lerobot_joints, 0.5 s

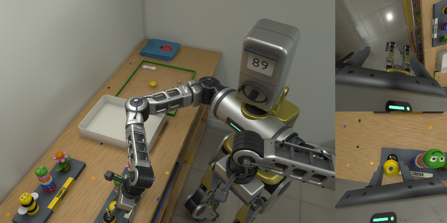R joints 89 19 -93 83 -120 94 104, 562 -120 145, 39 -32 -86, -64 -77 0, 44. L joints 152 40 -120 101 136 -97 51, 358 186 400, 0 0 -100, 0 -100 0, 110. Torso joints 356. Base. Camera 720 382 1069, -44 -58 -69, -80 61 1
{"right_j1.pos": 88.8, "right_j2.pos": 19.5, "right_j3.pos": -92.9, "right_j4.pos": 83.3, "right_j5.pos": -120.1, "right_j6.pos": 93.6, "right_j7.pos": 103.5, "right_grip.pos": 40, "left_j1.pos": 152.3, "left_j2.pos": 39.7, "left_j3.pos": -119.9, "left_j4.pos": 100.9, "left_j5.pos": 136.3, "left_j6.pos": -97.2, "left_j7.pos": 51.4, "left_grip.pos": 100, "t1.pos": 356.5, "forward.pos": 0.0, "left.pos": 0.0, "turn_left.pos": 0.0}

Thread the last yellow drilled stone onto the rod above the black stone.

{"right_j1.pos": 88.5, "right_j2.pos": 20.4, "right_j3.pos": -93.1, "right_j4.pos": 80.1, "right_j5.pos": -120.5, "right_j6.pos": 91.3, "right_j7.pos": 100.1, "right_grip.pos": 33, "left_j1.pos": 152.3, "left_j2.pos": 39.8, "left_j3.pos": -119.9, "left_j4.pos": 100.9, "left_j5.pos": 136.3, "left_j6.pos": -97.2, "left_j7.pos": 51.4, "left_grip.pos": 100, "t1.pos": 356.5, "forward.pos": 0.0, "left.pos": -0.1, "turn_left.pos": 0.0}
